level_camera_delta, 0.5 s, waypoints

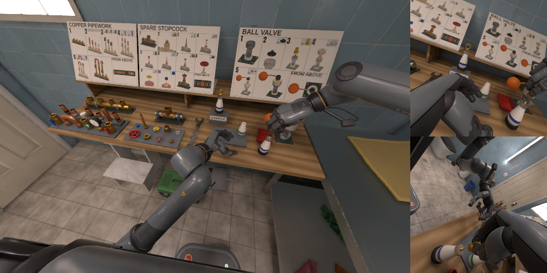R 267 361 382, -13 94 31, -98 -8 -17, 0, tips 17 43 122, 24 57 124, 6 53 124, -14 43 57. L 104 413 347, 83 53 15, 13 6 -99, 58, tips 17 -10 123, 27 -84 125, 6 -84 124, -13 -40 67. Camera 515, 0 73 69, 100 0 0

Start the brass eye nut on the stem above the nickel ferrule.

R502500500500499499500t501512495i499489496m500490494r500500500 L591540510496486480501t500500500i500500500m500500500r500500500
